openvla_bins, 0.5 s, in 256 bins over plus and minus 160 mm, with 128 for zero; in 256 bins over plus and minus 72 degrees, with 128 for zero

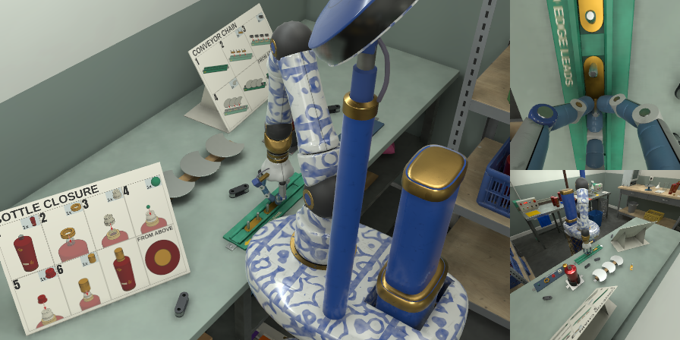R 63 80 1815, 1 77 63, -34 -59 73, 5, tips 0 -10 147, 10 5 146, -9 5 147. Base. Camera 1253, 0 -77 -64

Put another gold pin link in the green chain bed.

128 128 128 128 128 128 44 128 118 128 133 131 128 121 132 128 128 128 128
